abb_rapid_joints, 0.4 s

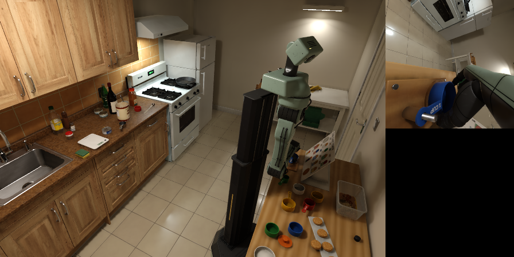R joints -105 -3 98 12 -47 -66, -75 499 917, 25 51 -82, -90 43 -1, 57, tips 20 7 149, 20 113 151, 8 55 76, -14 51 68. Torso joints 821. Base. Camera 640 -1076 2085, -68 52 -52, 61 80 1
MoveAbsJ [-105.3,-3.4,98.1,12.1,-47.5,-65.5], vmax, fine, tool0;
g_MoveTo 57.5;
Set_thumb [20.1,7.0,149.0];
Set_index [19.5,112.6,150.6];
Set_middle [7.9,54.5,76.0];
Set_ring [-13.5,51.4,67.8];
Set_torso [821.2];
Set_base [0.0,0.0,0.0];

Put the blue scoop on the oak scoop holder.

MoveAbsJ [-105.3,-3.4,97.9,12.2,-47.3,-65.6], vmax, fine, tool0;
g_MoveTo 56.7;
Set_thumb [20.1,6.0,149.0];
Set_index [19.5,113.8,150.6];
Set_middle [7.9,53.7,76.5];
Set_ring [-13.5,50.6,68.2];
